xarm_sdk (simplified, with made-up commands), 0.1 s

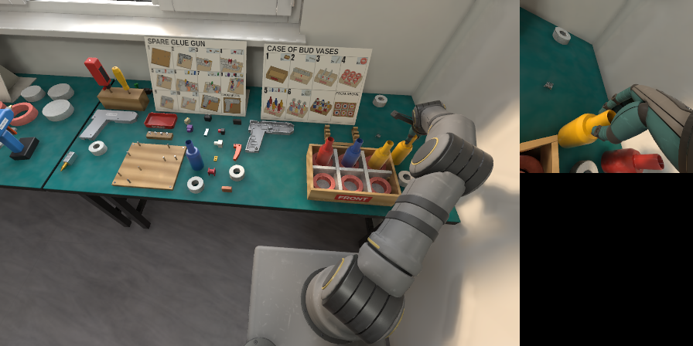R 595 -328 134, 0 0 -100, 66 -75 0, 17, tips 13 24 105, 18 54 105, 4 53 105. Base. Head 4 57. Camera 10 163 770, 54 4 -84, 7 -100 0
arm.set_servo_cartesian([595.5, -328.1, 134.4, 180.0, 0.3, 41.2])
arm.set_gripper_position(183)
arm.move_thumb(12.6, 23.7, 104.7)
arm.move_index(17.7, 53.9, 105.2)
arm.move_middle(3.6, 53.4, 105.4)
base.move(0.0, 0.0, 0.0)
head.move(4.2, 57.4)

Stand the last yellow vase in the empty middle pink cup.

arm.set_servo_cartesian([595.4, -327.6, 183.1, 179.9, 0.3, 41.2])
arm.set_gripper_position(23)
arm.move_thumb(13.6, 37.7, 100.7)
arm.move_index(17.8, 45.9, 103.2)
arm.move_middle(3.9, 48.3, 103.3)
base.move(-0.2, 0.1, 0.0)
